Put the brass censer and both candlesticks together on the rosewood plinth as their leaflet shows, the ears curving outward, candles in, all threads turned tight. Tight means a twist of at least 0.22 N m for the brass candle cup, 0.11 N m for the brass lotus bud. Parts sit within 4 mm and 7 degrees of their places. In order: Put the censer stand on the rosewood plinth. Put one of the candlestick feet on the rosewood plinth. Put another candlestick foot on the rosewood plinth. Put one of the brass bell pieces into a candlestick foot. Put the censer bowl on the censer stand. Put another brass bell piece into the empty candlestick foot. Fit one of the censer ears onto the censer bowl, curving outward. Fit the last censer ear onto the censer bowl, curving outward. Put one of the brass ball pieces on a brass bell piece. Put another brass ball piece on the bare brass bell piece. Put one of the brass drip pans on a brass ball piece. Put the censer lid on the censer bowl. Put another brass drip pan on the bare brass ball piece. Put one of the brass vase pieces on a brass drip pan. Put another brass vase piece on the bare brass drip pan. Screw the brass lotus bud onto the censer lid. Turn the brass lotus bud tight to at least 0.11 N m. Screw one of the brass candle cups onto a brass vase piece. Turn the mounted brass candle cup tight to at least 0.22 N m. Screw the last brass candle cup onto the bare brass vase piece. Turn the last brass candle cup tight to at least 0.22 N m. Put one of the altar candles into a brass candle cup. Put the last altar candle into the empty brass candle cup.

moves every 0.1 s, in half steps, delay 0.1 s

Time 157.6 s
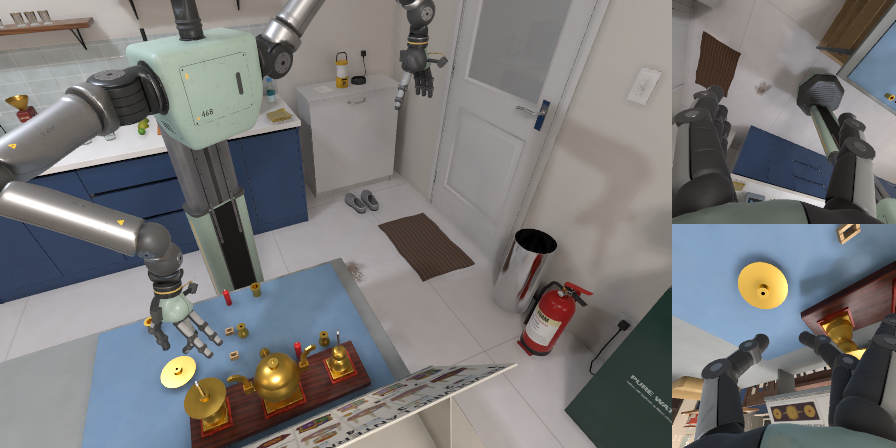C539 R397688372495593464599499484035t500473645i523603629m500525647r477602630e343575382 L562593528500600500432500427126t500576645i523426647m500426647r477426647e506504579

R477572505e499538506
R490558502500498500500e507532503
R498530500e509520502
hold
hold
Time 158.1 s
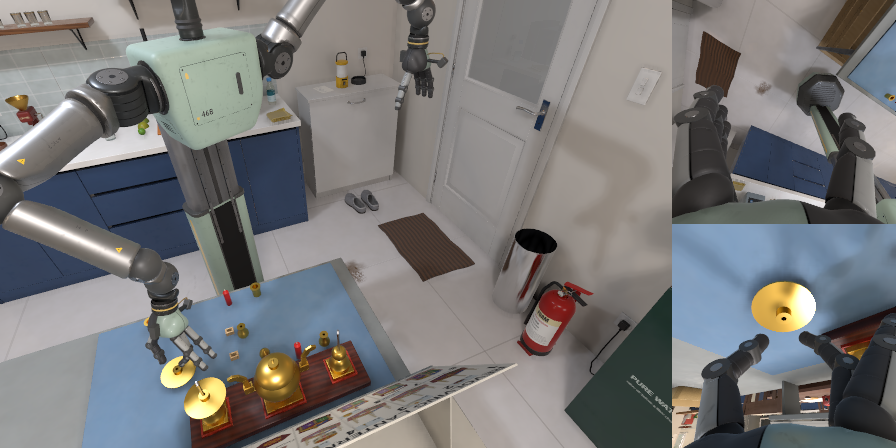C539 R393703373495593463599500485035t500473645i523603629m500525647r477602630e344581383 L562593528500600500432500427126t500576645i523426647m500426647r477426647e506504579

hold
hold
hold
R500500502
R502500502
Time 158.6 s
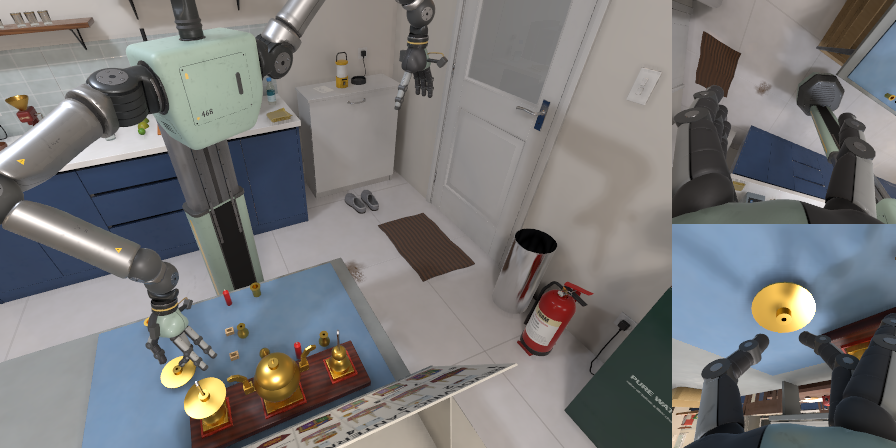C539 R392703373495593463599499485035t500473645i523603629m500525647r477602630e344581383 L562593528500600500432500427126t500576645i523426647m500426647r477426647e506504579

hold
hold
hold
R498520500t500501500
R498540500
